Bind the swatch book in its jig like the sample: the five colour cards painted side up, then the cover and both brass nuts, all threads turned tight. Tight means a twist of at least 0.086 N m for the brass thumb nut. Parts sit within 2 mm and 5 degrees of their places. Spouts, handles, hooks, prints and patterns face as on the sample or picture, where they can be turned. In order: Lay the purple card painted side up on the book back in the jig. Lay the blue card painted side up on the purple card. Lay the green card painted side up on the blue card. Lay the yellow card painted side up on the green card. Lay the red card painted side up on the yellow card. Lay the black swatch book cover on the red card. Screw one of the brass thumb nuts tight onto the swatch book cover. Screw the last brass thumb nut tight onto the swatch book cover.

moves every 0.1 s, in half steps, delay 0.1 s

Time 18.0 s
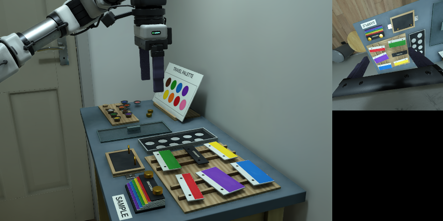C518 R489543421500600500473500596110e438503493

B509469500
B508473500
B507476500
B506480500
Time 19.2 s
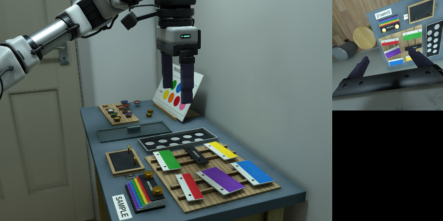C518 R501543402500600500473500596110e450503474

R504508501500490500461
R511518504500478500500
R519534507500460500500
R528548512500444500500
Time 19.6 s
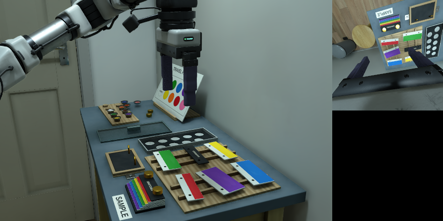C518 R502545402500600500466500594110e450503474

R535562515500428500500
R539570516500418500500e512526502
R543574516500414498500e519542503
R543576516500412498500e518538501
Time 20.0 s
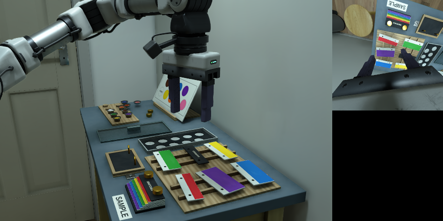C518 R509558405499600500425499566071e452506474

R541574516500412500500
R541572516500412500500
R541572516500414498500
R539572516500420498500
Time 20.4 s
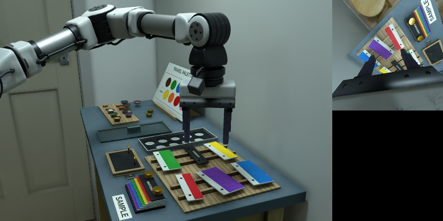C518 R518574408499600500400499507071e456512473

R530566513500434500500
R522556511500450500500
R513540506500472498500
R506524501500488498500
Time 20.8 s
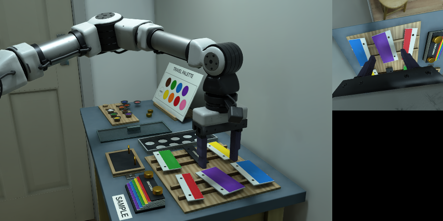C518 R525589411499600500410500455071e459518471

R502510500
hold
R500500500500500500500
hold
R500502500
R500510500
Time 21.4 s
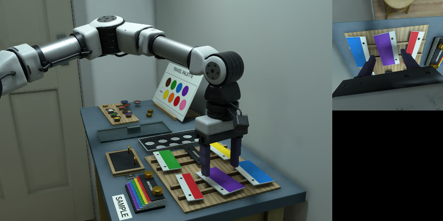C518 R526591411500600500412500453071e459519471

R498520498
R498524498
R500520500
R500518500
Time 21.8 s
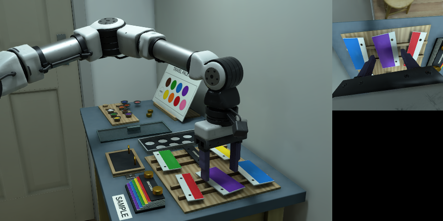C518 R525595411500600500412500453071e460521471

R500516500
hold
hold
hold
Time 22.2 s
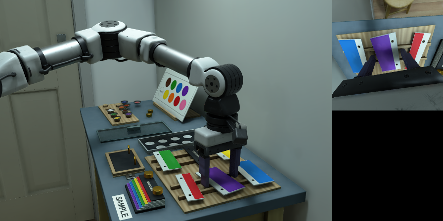C518 R525598411500600500412500453071e460522471

R500500500500500500482
hold
hold
hold
hold
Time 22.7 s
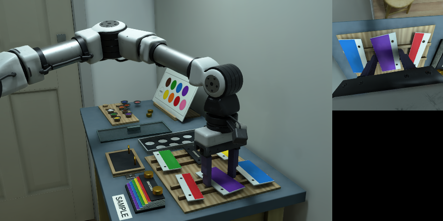C518 R525598411500600500412500453059e460522471

hold
R500496500500500500492
R500486502
R495474505500492500500
R485464508500478500500
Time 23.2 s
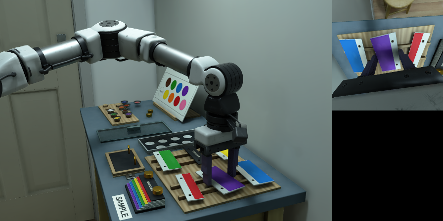C518 R525597411500600500412500453059e460521471

R470462515500460500500
R457470523500440502500
R448482528500424502500
R442492531500414502500
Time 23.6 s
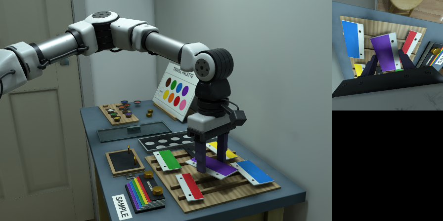C518 R520589414500600500429500430059e455515475

R439498534500410500500e449476534
R437500536500408500500e446496541
R437502536500408502500e445498539
R439502534500408502500e445500537
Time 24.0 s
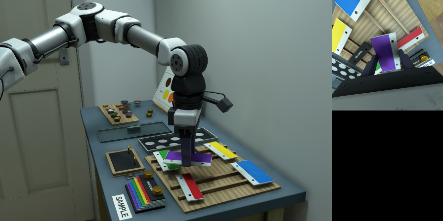C518 R505588422500600500495500400059e440510485

R439500534502408500500e443506537
R439500534502408500500e440496532
R439500534500408502500e438502532
R439500534500408502500e436510532
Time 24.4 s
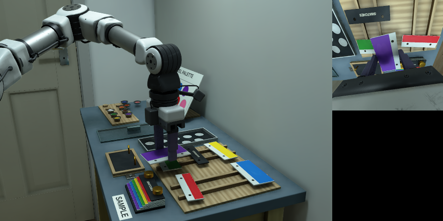C518 R493588429500600501552501414059e431510491

R439500536500408500500e433498525
R439500534502410500500e430484519
R439502534502410500500e432508521
R442506533500412500500e428514521
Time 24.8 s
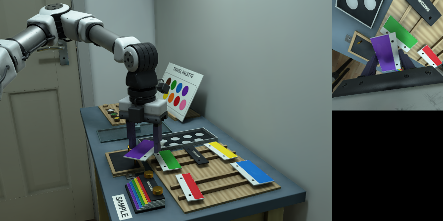C518 R480588436500600501594501466059e416510496

R450508530500422500500e437500512
R459510523500440500500e452490503
R472510515500460500500e470496501
R487508508500478500500
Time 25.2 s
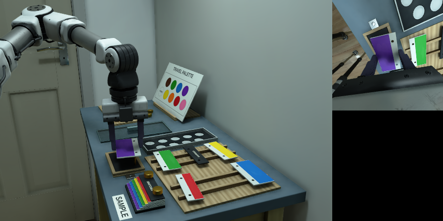C518 R469590442500600501598500521059e402511499

R496506503
hold
hold
hold
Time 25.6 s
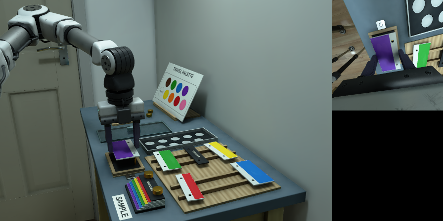C518 R467591443500600501595500531059e400511499

R500502502
R500504502
R500506502
R500510500
R500510500
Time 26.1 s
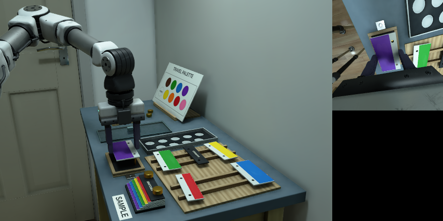C518 R467593443500600501595500531059e401511500

R500510500
R500510500
R500510500
R500510500
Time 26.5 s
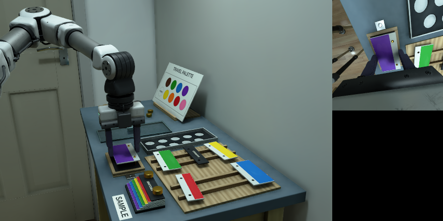C518 R467595443500600501595500531059e401512500

R500512500
R500512500
R500510500
R500510500
